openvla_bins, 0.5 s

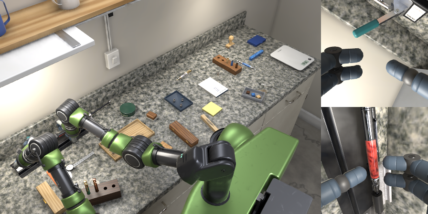R -452 116 1541, -49 19 85, -53 -84 -12, 18, tips 0 -18 129, 12 18 130, -12 18 130. L -544 172 1308, -46 -8 88, -54 81 -21, 26, tips 0 22 129, 12 -21 130, -12 -21 131. Base. Camera 1206, -1 -72 -70

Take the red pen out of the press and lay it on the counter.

122 130 141 128 128 128 35 128 128 128 128 128 128 128 128 128 128 128 128 128 128 128 54 128 128 128 128 128 128 128 128 128 128 128 128
